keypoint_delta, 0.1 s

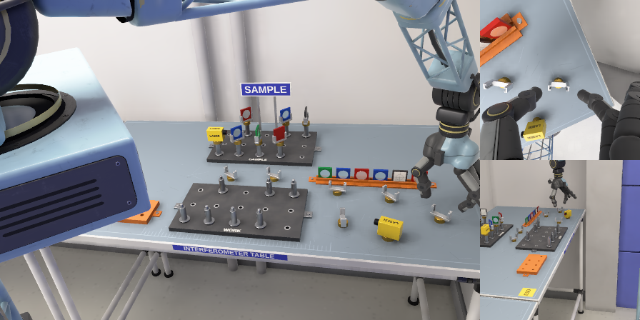R 437 663 841, 3 100 -4, 68 -4 -73, 67, tips 0 -46 176, 30 123 158, 0 44 178, -30 125 157. Base. Camera 737, -5 52 85, 100 10 0

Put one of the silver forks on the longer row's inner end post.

R499510499508500497496501506t500504500i500501499m500496500r500500499 B500500500
